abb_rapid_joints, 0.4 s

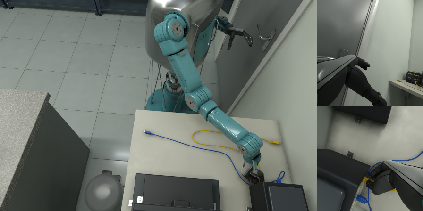R joints 49 15 14 59 7 -75 151, 672 -445 56, 93 4 -38, -36 -16 -92, 6, tips 17 53 117, 21 74 128, 4 73 125. L joints -42 -7 23 129 112 -50 -48, 278 193 79, 52 -80 -30, -80 -32 -51, 96, tips 15 12 123, 21 -106 124, 4 -106 125. Torso joints 380. Base. Camera 378 -822 936, -26 42 -87, 82 57 3
T_ROB_R: MoveAbsJ [49.3,14.9,14.5,58.9,7.3,-75.0,151.3], vmax, fine, tool0;
T_ROB_R: g_MoveTo 5.5;
T_ROB_R: Set_thumb [17.0,52.7,117.4];
T_ROB_R: Set_index [20.8,73.8,127.7];
T_ROB_R: Set_middle [4.1,72.6,125.3];
T_ROB_L: MoveAbsJ [-41.8,-7.1,22.6,128.7,112.3,-50.0,-48.3], vmax, fine, tool0;
T_ROB_L: g_MoveTo 96.0;
T_ROB_L: Set_thumb [15.1,11.9,123.1];
T_ROB_L: Set_index [21.2,-105.6,124.2];
T_ROB_L: Set_middle [4.1,-106.2,125.3];
Set_torso [379.8];
Set_base [0.0,0.0,0.0];

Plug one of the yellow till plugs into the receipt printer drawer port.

T_ROB_R: MoveAbsJ [47.8,14.3,14.5,61.8,6.8,-75.8,151.9], vmax, fine, tool0;
T_ROB_R: g_MoveTo 0.0;
T_ROB_R: Set_thumb [20.2,64.0,111.3];
T_ROB_R: Set_index [20.8,62.7,126.1];
T_ROB_R: Set_middle [4.6,65.3,123.1];
T_ROB_L: MoveAbsJ [-41.9,-7.2,22.7,128.7,112.4,-50.1,-48.5], vmax, fine, tool0;
Set_base [0.0,0.1,0.0];
